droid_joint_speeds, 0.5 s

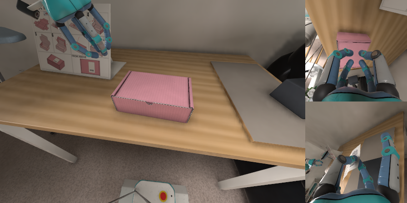R joints 63 93 -119 82 56 63 -148, 456 -526 927, 78 60 -16, -14 -8 -99, 0, tips 0 -5 121, 76 0 122, 0 4 121, -76 0 122. L joints 49 49 -39 120 69 -92 -66, 428 169 929, 20 -26 -95, 70 72 -5, 22, tips 0 17 123, 18 0 123, 0 -18 123, -19 0 123. Torso joints 433. Base. Head 5 46. Camera 157 7 1026, 69 6 -72, 9 -100 0

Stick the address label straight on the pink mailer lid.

[0.18, -0.17, 0.06, 0.23, -0.36, -0.12, -0.15, 1.00, 0.000, 0.000, 0.000, 0.000, 0.000, 0.000, 0.000, -0.003, -0.003, 0.000, 0.000, 0.000, -0.05, -0.16, 0.04, -0.03, 0.02, 0.03, 0.46, 0.84, 0.000, -0.002, 0.001, -0.001, 0.000, 0.002, 0.000, 0.001, 0.002, 0.004, 0.000, 0.002, 0.000, 0.000, 0.000, 0.000, 0.00, 0.00]
